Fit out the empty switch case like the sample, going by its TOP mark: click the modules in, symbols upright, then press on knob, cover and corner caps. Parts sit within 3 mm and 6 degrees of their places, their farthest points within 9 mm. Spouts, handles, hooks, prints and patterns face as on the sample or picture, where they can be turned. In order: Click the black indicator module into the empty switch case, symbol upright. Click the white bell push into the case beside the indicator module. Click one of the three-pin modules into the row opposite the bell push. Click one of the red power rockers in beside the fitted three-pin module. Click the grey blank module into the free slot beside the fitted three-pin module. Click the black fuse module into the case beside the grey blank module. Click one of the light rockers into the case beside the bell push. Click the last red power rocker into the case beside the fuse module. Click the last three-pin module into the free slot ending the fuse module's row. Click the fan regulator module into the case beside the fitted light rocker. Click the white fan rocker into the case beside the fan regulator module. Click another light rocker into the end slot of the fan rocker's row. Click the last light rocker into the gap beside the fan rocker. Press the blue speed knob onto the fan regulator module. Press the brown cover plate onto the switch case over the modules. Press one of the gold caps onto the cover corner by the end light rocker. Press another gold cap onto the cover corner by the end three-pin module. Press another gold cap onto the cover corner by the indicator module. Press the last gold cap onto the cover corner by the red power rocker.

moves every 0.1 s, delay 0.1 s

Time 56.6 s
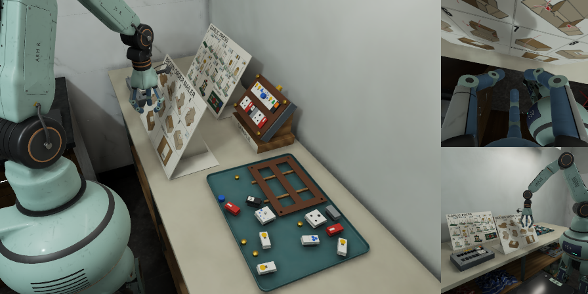C540 R440651485500600500510500401040t500472647i524514646m476514647e408527430

B434494503
B437494502
B440494502
B446495502
B454496502
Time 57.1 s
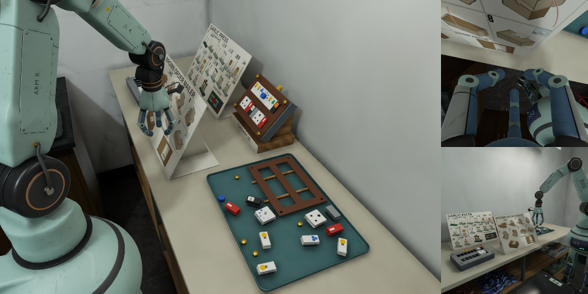C540 R453651453500600500511500401040t500472647i524514646m476514647e421527398

B463497501
B473497501
B484498501
hold
hold
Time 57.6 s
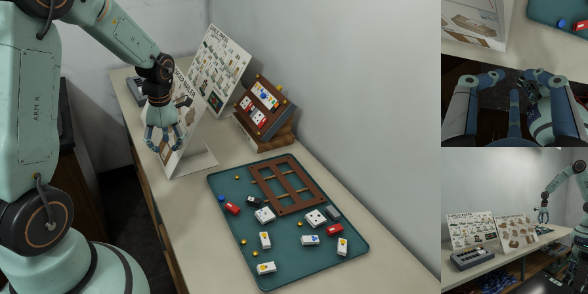C540 R460650436500600500512500401040t500472647i524514646m476514647e428527381

hold
hold
hold
hold
hold
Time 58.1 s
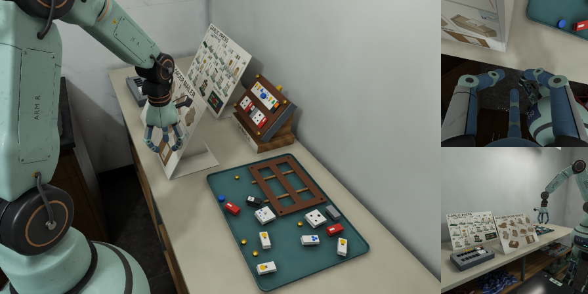C540 R460651436500600500512500401040t500472647i524514646m476514647e428527381

R501500500
R507501497
R515503494
R527506489500501500500
R539508485500502500500
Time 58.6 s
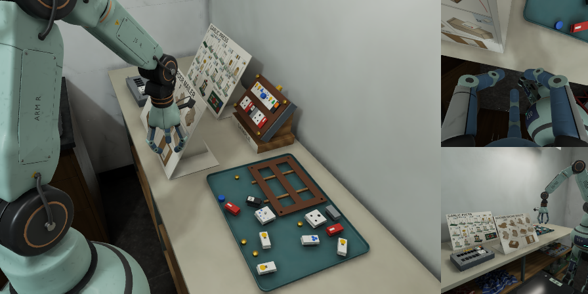C540 R463651435500600500512500401040t500472647i524514646m476514647e430527381

R548509481500503500500
R554510479500503500500
R555511477500504499500
R556511478500504499500
R556511478500504499500
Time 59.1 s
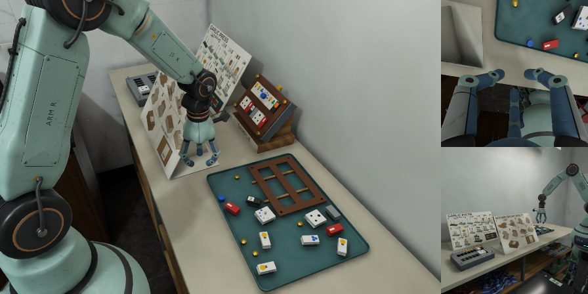C540 R488656424499600500506500400040t500472647i524514646m476514647e444531381

R557512478500504499500
R556512478500505499500
R556511478499505499500
R556511478499504499500
R556512478500504499500
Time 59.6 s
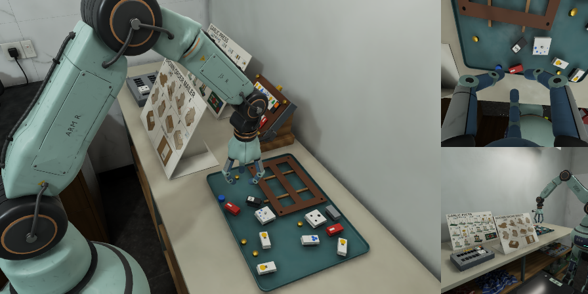C540 R519663412499600500498500400040t500472647i524514646m476514647e463541380

R557513478500505499500
R557513478500504499500
R556513478500504499500
R556513478500504499500
R555514479500503499500
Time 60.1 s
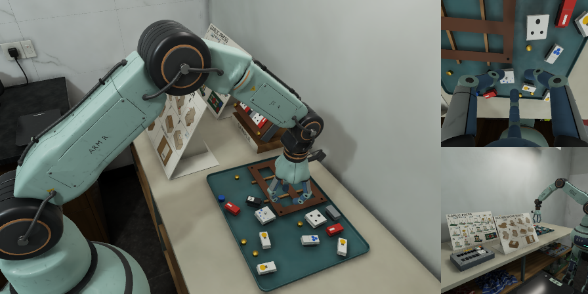C540 R549670399499600500490500401040t500472647i524514646m476514647e482556374

R554515480500502499500
R547515483
R538514486500501499500
R527512491
R516509495
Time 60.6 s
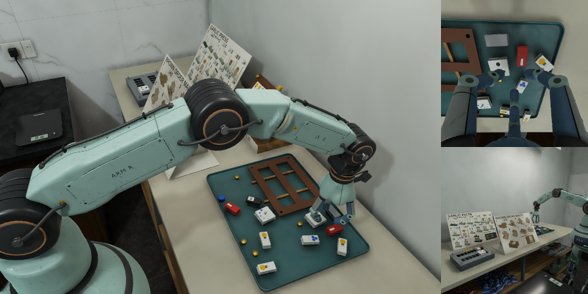C540 R576677389499600500486500401040t500472647i524514646m476514647e498580368

R507505498
R502501500
hold
hold
R500500500
hold
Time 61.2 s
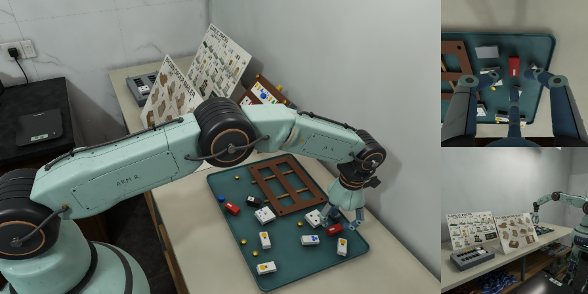C540 R580680387500600500486500401040t500472647i524514646m476514647e500587367

hold
R500503500
R500507501
R500512501500501500500
R500515501
R500516500
R500514500
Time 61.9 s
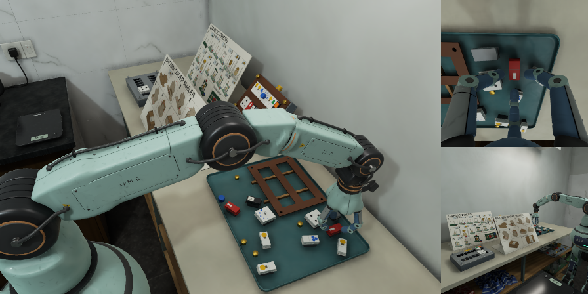C540 R580685387500600500485500401040t500472647i524514646m476514647e501589367

R500509500
R500506500
hold
hold
Rt500506500i495497500m505497500
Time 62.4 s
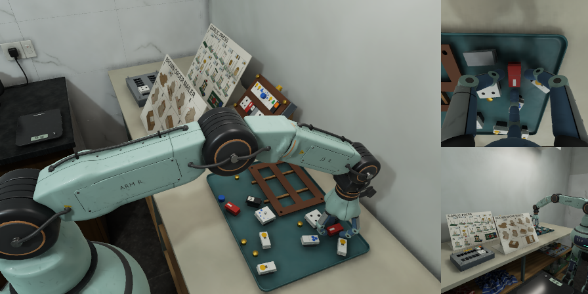C540 R580689387500600500485500401040t500472647i524514646m476514647e502592367

Rt500503500i498499500m502499500
Rt500506498i493496497m508496497
Rt500505500i496498500m505497500
hold
hold
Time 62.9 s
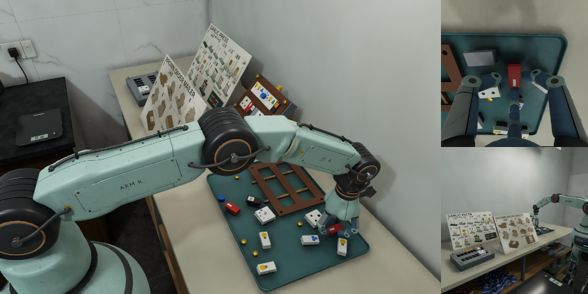C540 R580689387500600500485500401027t500478646i519511645m482511645e502592367

Rt500498500i497498500m499501500
Rt500502499i499499499m502499499
Rt500506498i494496498m507496497
Rt500510497i490494495m512493495
Rt500510496i488493494m513493494
Rt500510496i488493494m512493494
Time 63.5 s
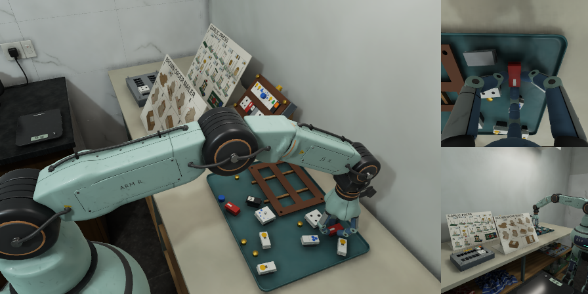C540 R580689387500600500485500401023t500481646i517510646m484510646e502592367

Ri488493494
Ri487493494
Rt500510495i487492493
R500499500m513492493
R500492500t500511495i487492493
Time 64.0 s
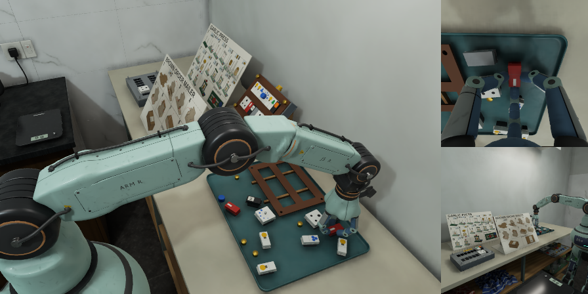C540 R580689387500600500485500401021t500481646i516510646m484509646e502592367

R498484501
R489476504500496500500i486491492m514492492
R477471510500490500500t500511495i486490492m512494494
R461473517500483500500t500512495
R449479522500476500500t500513494i485489491m513493493
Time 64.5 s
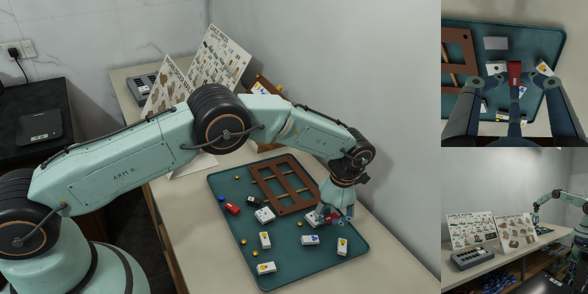C540 R573678390500600500495500400020t500481646i516510646m486508645e498580369

R444482523500471500500
R444483524500467501500
R446483524500465501500i485488491m511494494
R448484523500464501500
R450485522499464501500
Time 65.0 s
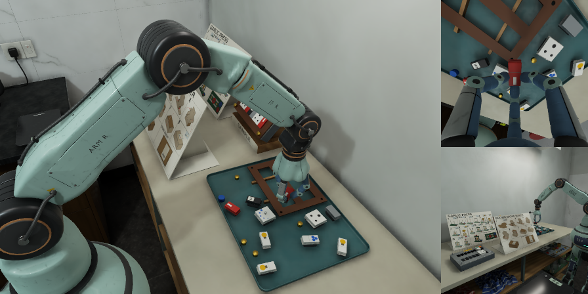C540 R544668403501600500551500414018t500482646i516510646m488508644e480555376

R451485522499464501500
R452485522500464501500
R452485522500465501500i485487491m510495495
R450484523500464501500
R449483523500465501500
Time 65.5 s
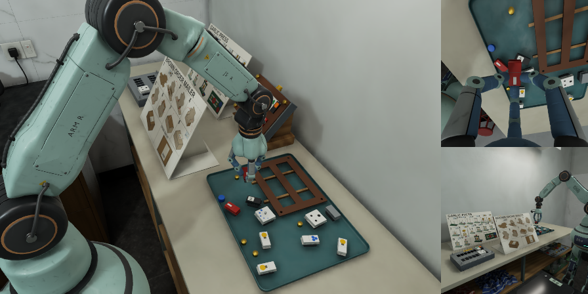C540 R517660416501600500594499465018t500482646i516510646m488508644e462541381

R447483525500465502500t501513494i486486491
R446483525500467502500
R446482525500471501500
R447482525500476501500
R453485522500484501500
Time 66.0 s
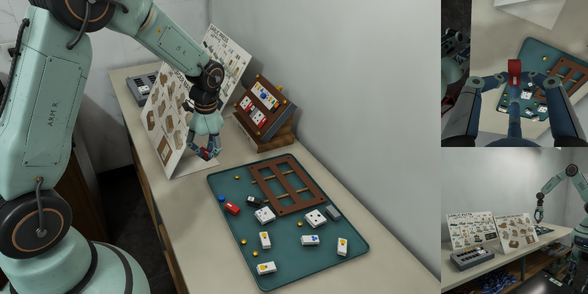C540 R488650429500600500597500525018t500482646i516510646m488508644e443531382

R461487519500491501500
R473491513t501514493i485486490m509496496
R483494509501499501500t501512495i488487492m506498498
R492497505t501511495i490488493m503499499
Rt501510495i490489493
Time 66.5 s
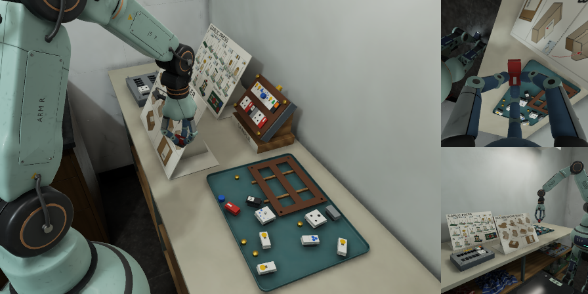C540 R472645437500600500593500537018t500482646i516510646m488508645e433528381

R500500500t501510495i489488493m503499499
Rt501510495
B501500500
B506501500
B517502500
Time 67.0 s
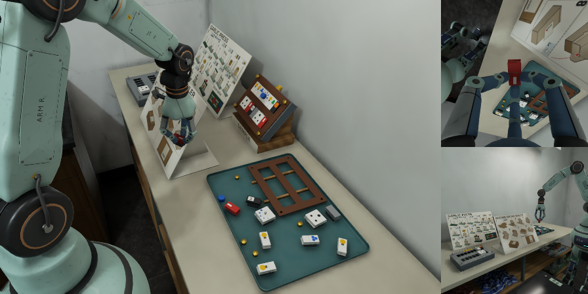C540 R472645438499600500593501537019t500482646i516510646m487508645e433528381

B529503500
R498501504499500500500 B541504500
B550505501
B557505501
B561506500
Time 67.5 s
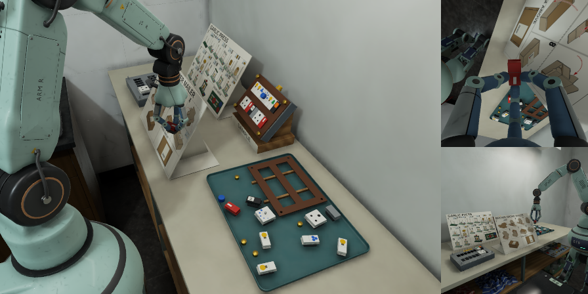C540 R463645456499600500593501537019t500482646i516510646m487508645e426528397

B563506500
B564507501
B563506501
B558506500
B551505500
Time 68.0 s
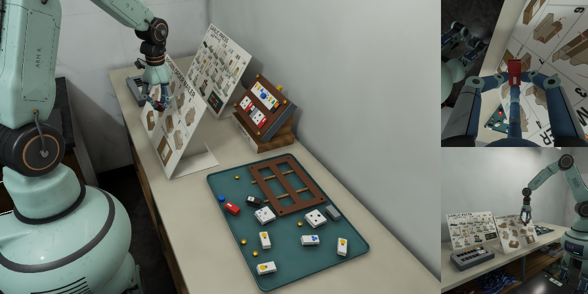C540 R449645488499600500593501537019t500482646i516510646m487508645e412528428

B543504500
B533503500
B522502500
B510501500
hold
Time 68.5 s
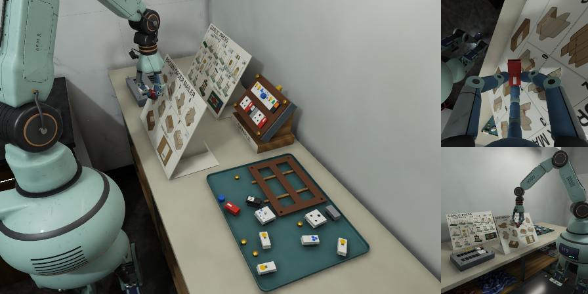C540 R441645506499600499593501537019t500482646i516510646m487508645e403528448

hold
hold
hold
Rt501510495i489487492m502499499
hold
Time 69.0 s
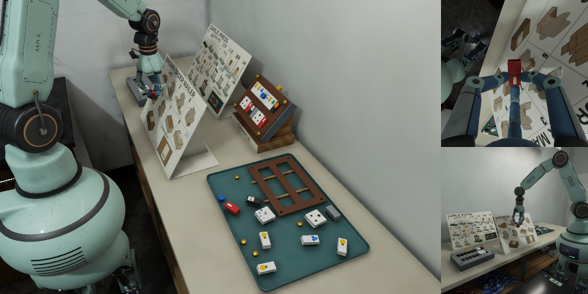C540 R442645505499600500593501537019t500482646i516510646m487508645e403528448

hold
R495500506500498500500
R488500515500495500500
R479501528500490500500
R472502539500485500500
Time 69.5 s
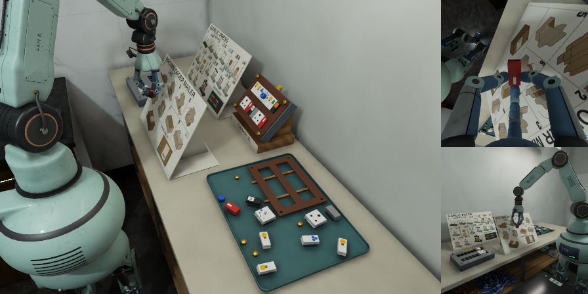C540 R438645510499600500591501542019t500481646i516509645m487508645e402528450

R467505547500478500500
R465508553501473501500t501511495i488487492m503498498
R467512557501469501500t501513495i487486491m505497498
R471516557501468501500t501514494i485485490m507496497
R476521557501468501500t501515493i485484489m508496496
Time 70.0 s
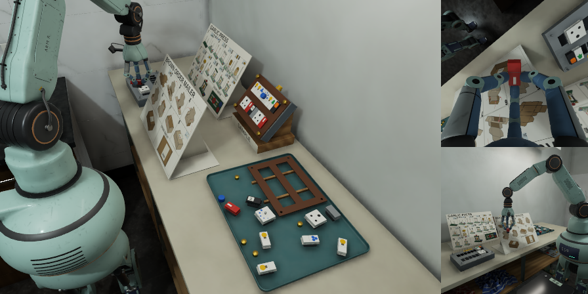C540 R421650537499600499562501579019t500481646i516509645m487508645e398538466

R482526558502469500500t501515493
R491533557502471500500t501514493i487485490m507497496
R498537553501475501500
R506538544501482501500t501514493m505497497
R511535534502488500500
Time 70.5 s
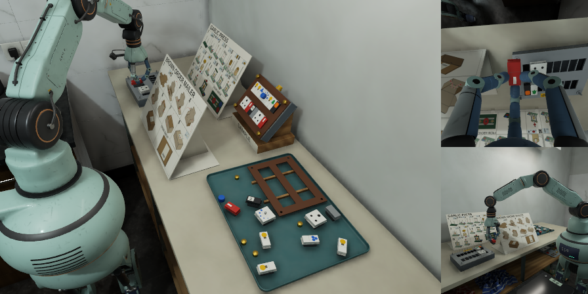C540 R414666567499600498514502599018t500482646i517509645m488508645e398563488

R511526522t501514494m505497498
R509516513501499500500t501514493
R506508506t501512494i489487492m502498499
Rt501510496i491489494m500499500
Rt501510496i490489494
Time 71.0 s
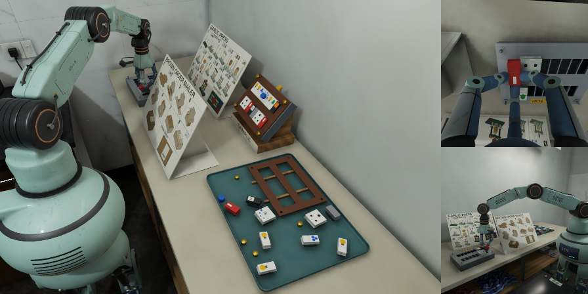C540 R418676575499600499507501600019t500482646i517509645m488508645e401582496

Rt501511495i488488493
Rt501511495
R500500500
hold
hold
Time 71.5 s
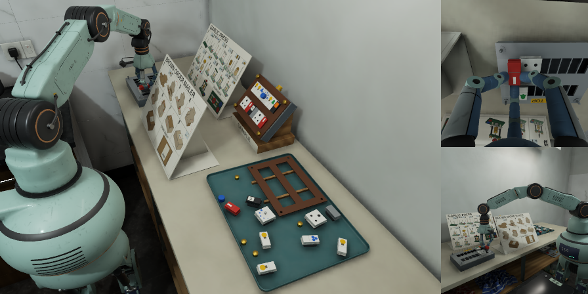C540 R418676575499600500507500600019t500481646i516509646m487508645e401582496

R501501500499500501500
R502502501498500502500
R503504502496501503500
R503506502496502504500
R502509501497501503500
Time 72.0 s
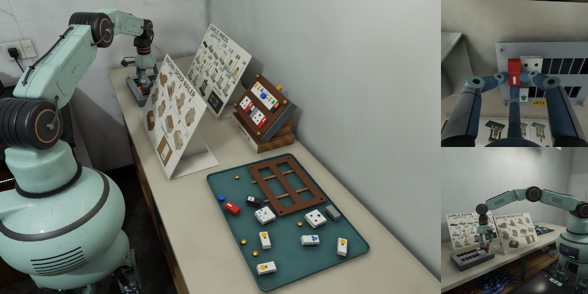C540 R419678576495600496508505600019t500481646i516509646m487508645e402586497

R501509501498500502500
R500508500
R501506500
hold
hold
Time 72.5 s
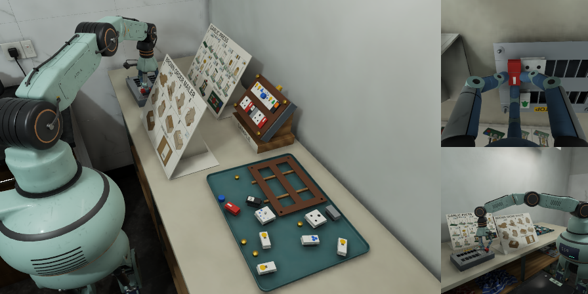C540 R420682576493599493508507599019t500481646i516509646m487508646e404594499

Rt501511494i489487492m502500499
hold
Rt501508496i491491495
Rt500503499i497497498m501500500
Rt500499500i501500500m499500500
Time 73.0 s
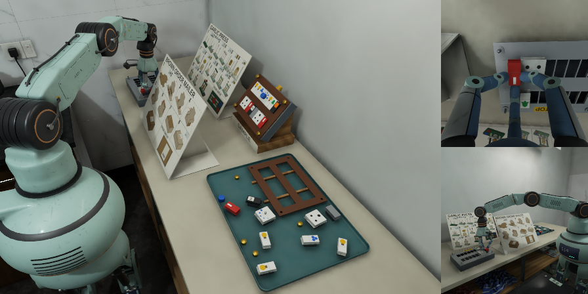C540 R420682576493600493508507599019t500481646i516510646m487508645e404594499

Rt500497500i503501500m497501500
Rt500495500i504502500m495502500
Rt500494500i506502500m493504500
Rm494504501
Rt500498501i502501501m495503501
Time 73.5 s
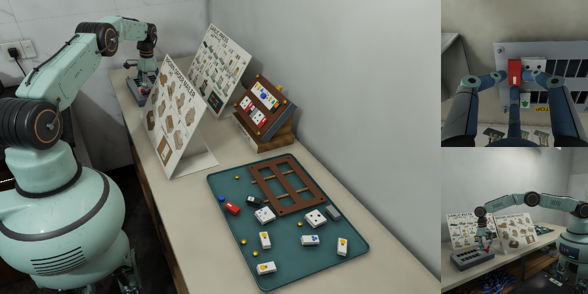C540 R420682576493600493508507599031t500475646i521512646m481511645e404594499

R500498500
R500490500
R499482499500499500500
R498486497502490499500
R497495495503481498500t500504500i497498500m503498501
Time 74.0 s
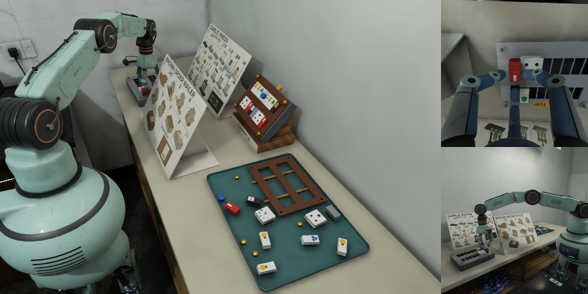C540 R419677575493600494506507600036t500474647i522513647m478513646e404591498

R496500494504477498500t500510496i488493495m511493496
R496500494504476498500t500503500i497498500m503498500
R496500494504475497500t500511496i487492494m513492494
R496500494503477497500t500497502i503502502m497502502
R498500496502486498500t500504499i495497498m505497498
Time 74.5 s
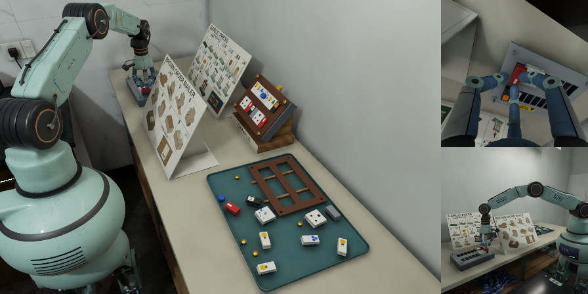C540 R418676573499600499463501593014t500484645i513507644m487507644e401579495

R500501499t500496502i505503503m495503503
R500505500
R500509500
R500510500
R500510501
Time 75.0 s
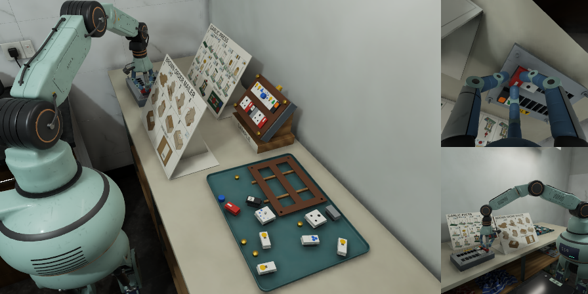C540 R417679572501600500455500590022t500480646i516509646m484509646e400577495

R500509500
R500510500i501502501m499501501
R500509500m498501501
R500512499m498502501
R501514499i502503502
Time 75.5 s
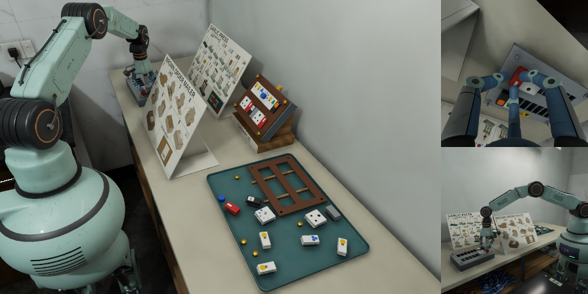C540 R417681572501600501456499590022t500480646i516508645m484508646e400579495

R501516499m498503502
Ri502504503
R500512500m497503503
Ri503505504m497504503
Rm496504504
R500510499m496505504
R500504499i504506504
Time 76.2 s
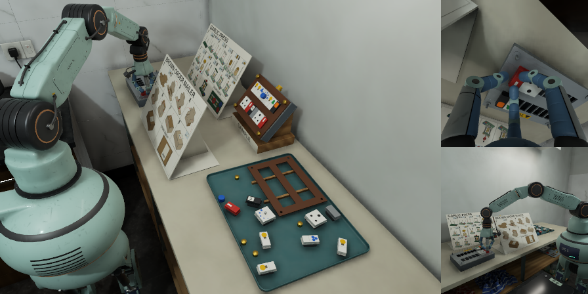C540 R417682572500600502456499590021t500480646i516508645m484508645e400580496

R500495498i504506504
R496481489i505505504m495505503
R492467476t500494500i507504501m494504500
R492465458i504500498m497501498
R495471445i502499497m498499498
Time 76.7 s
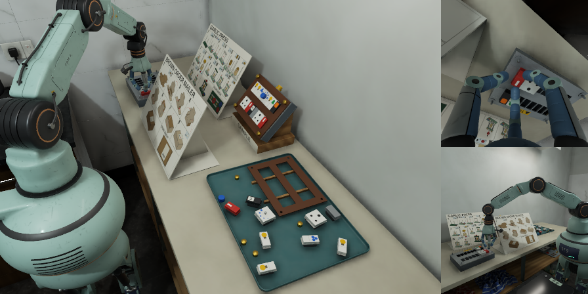C540 R416674567501600501456500590031t500479646i521514649m479514649e399569491

R501476439i500498498m500498499
R508479438
R516482439
R521483441
R523487450
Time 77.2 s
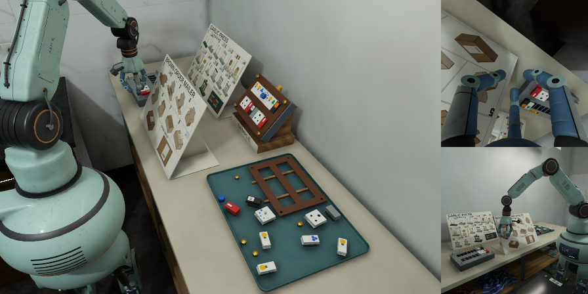C540 R418661536501600501455499590035t500474646i522513647m478513647e397542471

R522490459
R517493471
R511495482
R505498492499500500500
R502500498
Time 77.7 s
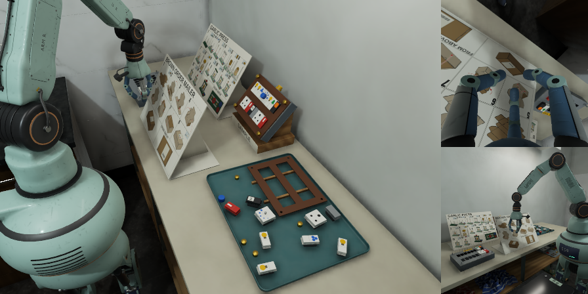C540 R427656516500600501456499590035t500474646i522513647m478513647e400532458

hold
hold
B499500500
B494499500
B485499500
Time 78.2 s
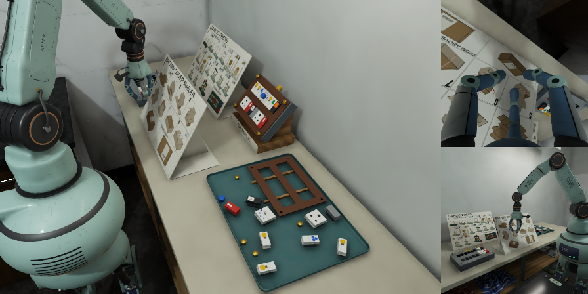C540 R428656515500600500456500590035t500474646i522513647m478513647e400532458

B474498500
B464497499
B455496499
B447495499
B441495499
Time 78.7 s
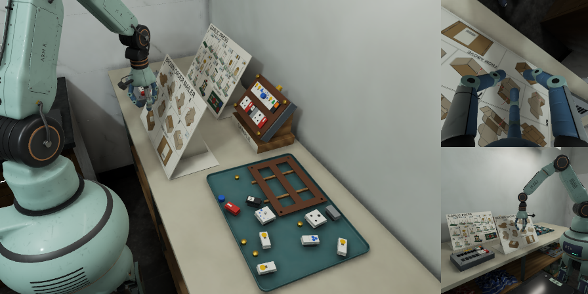C540 R435656499500600500456500590035t500474646i522513647m478513647e406533444

B436494499
B434494500
B434494500
B434495499
B437495499
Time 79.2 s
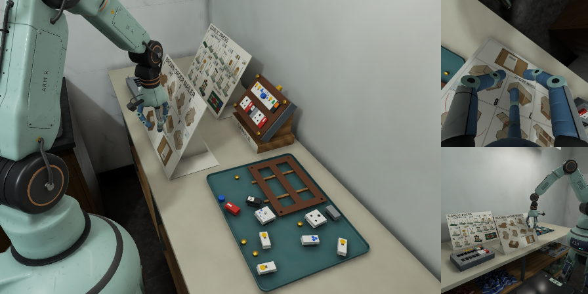C540 R449656466500600500456500590035t500474646i522513647m478513647e420532412

B442495499
B448495499
B454496499
B464497500
B473498500
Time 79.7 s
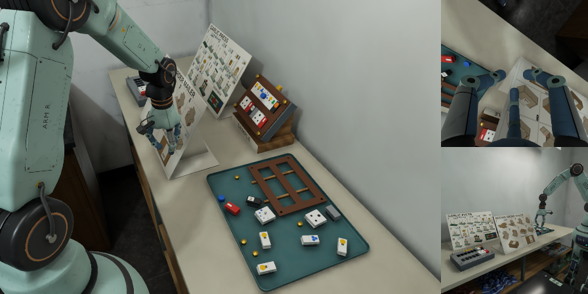C540 R461656439500600500456500590035t500474646i522513647m478513647e432532384

B484498500
hold
hold
hold
hold
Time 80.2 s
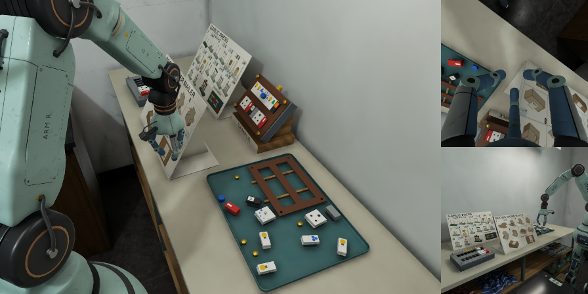C540 R463656434500600500456500590035t500474646i522513647m478513647e435532376

hold
hold
hold
R501500500
R507501498500502500500
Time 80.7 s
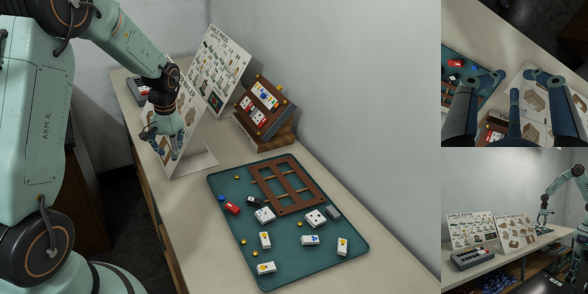C540 R463656434500600500456500590035t500474646i522513647m478513647e435532377

R515503496500505500500
R528505493500510500500
R541507490501515500500
R551508487501522500500
R556509485501527499500
